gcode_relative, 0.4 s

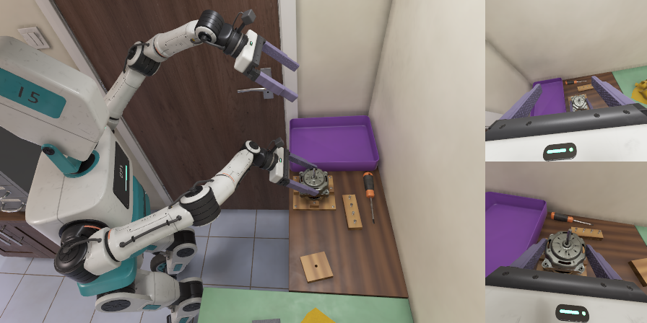R 724 -49 88, 76 -28 -58, -35 -94 0, 100. L 685 23 469, 71 -29 -64, -38 -92 0, 128. Base. Camera 451 -648 970, 5 66 -75, 96 -24 -15

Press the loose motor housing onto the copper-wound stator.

T1 G91 G1 X-0.3 Y-0.2 Z11.2 A0.0 B0.0 C0.0 S90.0
